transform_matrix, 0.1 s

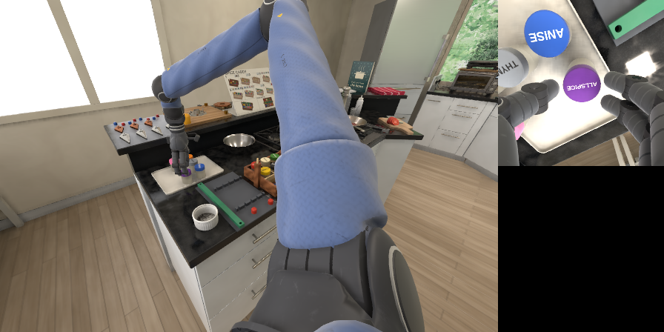R 740 -572 78, 1 1 -100, -57 82 0, 51, tips 0 -37 177, 15 36 178, -15 36 178. Base. Head -59 31. Camera 102 -84 544, 44 -73 -52, -86 -52 0
matrix: -0.820 -0.573 0.008 0.740 -0.573 0.820 0.008 -0.572 -0.011 0.003 -1.000 0.078; gripper: 0.051; thumb: 0.000 -0.037 0.177; index: 0.015 0.036 0.178; middle: -0.015 0.036 0.178
base: 0.000 0.000 0.000
head: -1.027 0.544

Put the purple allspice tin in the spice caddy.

matrix: -0.820 -0.573 0.008 0.740 -0.573 0.820 0.008 -0.573 -0.011 0.003 -1.000 0.063; gripper: 0.045; thumb: 0.000 -0.035 0.176; index: 0.015 0.034 0.178; middle: -0.015 0.034 0.178
